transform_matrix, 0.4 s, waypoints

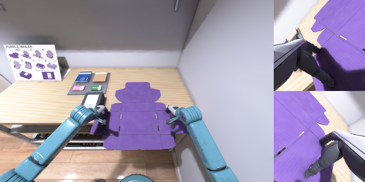R 459 -208 818, -4 0 -100, 100 4 -4, 96, tips 15 -12 123, 21 106 124, 4 105 126. L 458 211 817, -4 0 -100, -100 6 4, 96, tips 15 12 123, 21 -106 124, 5 -107 126. Base. Head 0 46. Camera 136 0 1398, 70 0 -72, 0 -100 0
right matrix: -0.042 0.998 -0.037 0.459 0.999 0.042 -0.002 -0.208 -0.001 -0.037 -0.999 0.818; gripper: 0.096; thumb: 0.015 -0.012 0.123; index: 0.021 0.106 0.124; middle: 0.004 0.105 0.126
left matrix: -0.057 -0.998 -0.040 0.458 -0.998 0.057 0.000 0.211 0.002 0.040 -0.999 0.817; gripper: 0.096; thumb: 0.015 0.012 0.123; index: 0.021 -0.106 0.124; middle: 0.005 -0.107 0.126
base: 0.000 0.000 0.000
head: 0.000 0.802

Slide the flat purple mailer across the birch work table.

right matrix: -0.258 0.965 -0.043 0.470 0.966 0.259 0.001 -0.208 0.012 -0.042 -0.999 0.846; gripper: 0.062; thumb: 0.015 0.016 0.128; index: 0.021 0.087 0.128; middle: 0.005 0.093 0.126
left matrix: -0.204 -0.979 0.010 0.446 -0.979 0.204 0.009 0.188 -0.011 -0.008 -1.000 0.849; gripper: 0.059; thumb: 0.015 -0.018 0.128; index: 0.020 -0.085 0.128; middle: 0.004 -0.093 0.126
